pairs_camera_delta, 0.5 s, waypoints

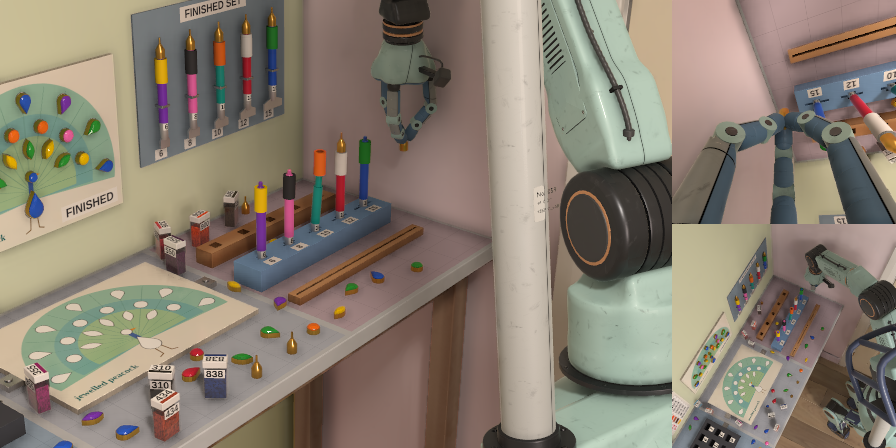R 103 -141 1709, 4 88 48, -99 8 -7, 0, tips 0 -7 146, 8 4 147, -6 3 146. Camera 733, 2 -91 -41

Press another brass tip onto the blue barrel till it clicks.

position x=-46 y=-47 z=-25 rotation rx=-1.9 ry=-12.2 rz=-4.5 thumb thumb_x=+0 thumb_y=+4 thumb_z=-2 index index_x=-6 index_y=-3 index_z=-3 middle middle_x=+5 middle_y=-2 middle_z=-3
